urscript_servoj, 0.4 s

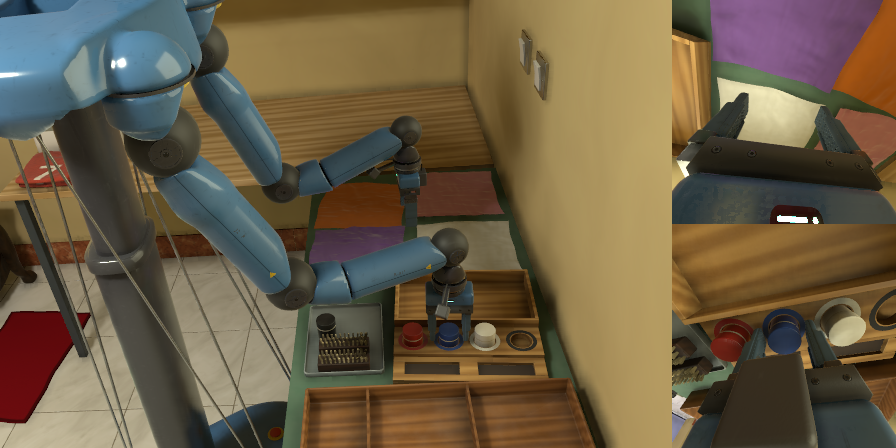R joints -15 20 75 0 -95 -67, 541 -93 826, 0 0 -100, 99 -14 0, 58. L joints 9 14 97 0 -111 -9, 507 287 900, 0 0 -100, 0 100 0, 94. Torso joints 725. Base. Camera 345 -1132 1798, -1 84 -54, 100 -4 -9
servoj([-0.2601, 0.3435, 1.3110, -0.0001, -1.6537, -1.1691]) # right
rq_move(98) # right
servoj([0.1646, 0.2421, 1.6909, -0.0001, -1.9331, -0.1647]) # left
rq_move(0) # left
set_torso([0.725])
set_base([0.000, 0.000, 0.0000])

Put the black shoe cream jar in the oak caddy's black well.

servoj([-0.2703, 0.3227, 1.4417, -0.0002, -1.7637, -1.1589]) # right
servoj([0.1648, 0.2416, 1.6921, 0.0000, -1.9336, -0.1648]) # left
